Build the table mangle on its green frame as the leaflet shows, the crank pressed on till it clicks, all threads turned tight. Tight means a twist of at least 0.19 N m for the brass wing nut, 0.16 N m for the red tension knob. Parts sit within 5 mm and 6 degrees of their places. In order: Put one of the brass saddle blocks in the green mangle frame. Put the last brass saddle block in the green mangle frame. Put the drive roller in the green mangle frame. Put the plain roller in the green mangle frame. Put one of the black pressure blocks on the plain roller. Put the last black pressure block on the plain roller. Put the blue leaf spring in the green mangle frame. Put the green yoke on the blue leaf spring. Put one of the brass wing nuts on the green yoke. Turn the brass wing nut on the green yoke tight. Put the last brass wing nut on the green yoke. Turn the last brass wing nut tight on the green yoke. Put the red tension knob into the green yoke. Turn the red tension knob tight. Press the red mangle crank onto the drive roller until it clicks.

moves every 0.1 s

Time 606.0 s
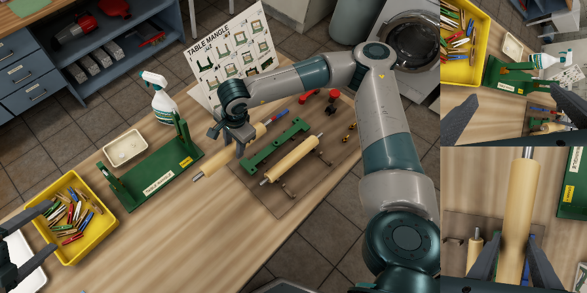C561 R503698358500600500435501576043e586627374 L389673293525562574520421559128e427627177

R437467502e433505502
R436468502e432502499
R436468501
R436469501
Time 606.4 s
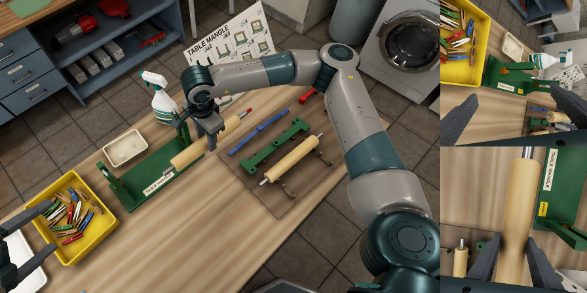C561 R482688359500600499435501576043e565628375 L389673293525562574520421559128e427627177

R435471501
R434474502
R433479502500499500500
R432485502
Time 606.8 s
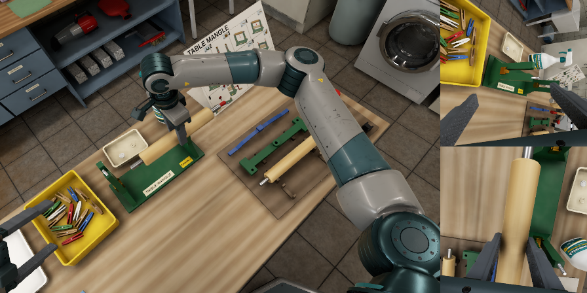C561 R460680361501600499435501576043e544627371 L389673293525562574520421559128e427627177

R432493502
R436505502
R443517501 L502498498
R459525501
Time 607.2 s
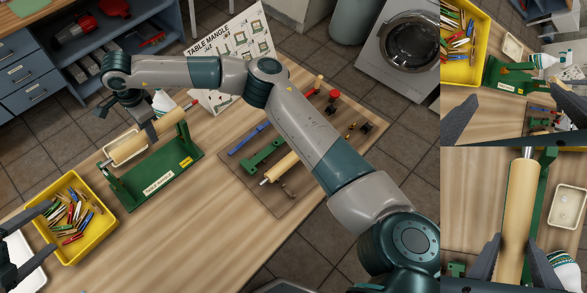C561 R439681362501600498435502576043e523627363 L388673293526562574520421559128e427627177

R476526500
R491518501
hold
hold
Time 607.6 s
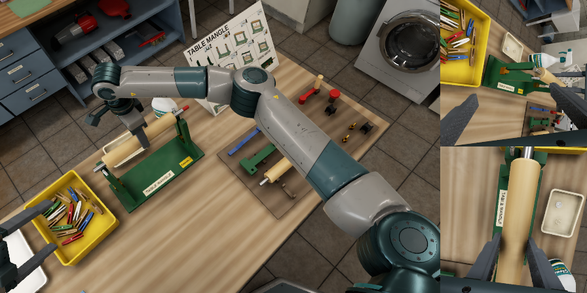C561 R432689362501600499435501576043e518630360 L389673293526562574520421559128e427627177

R501498498
hold
hold
hold
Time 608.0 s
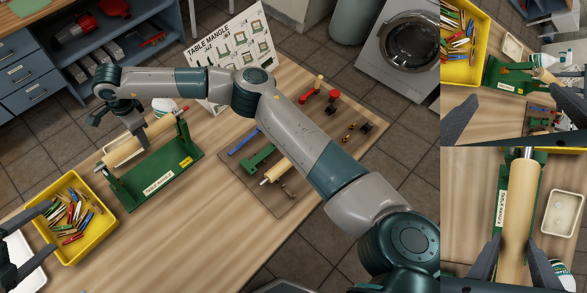C561 R432689362500600499435501576043e517630360 L388673293526562574520421559128e427627177

R502499498501499501500
R502502498
R502506498
R501509498
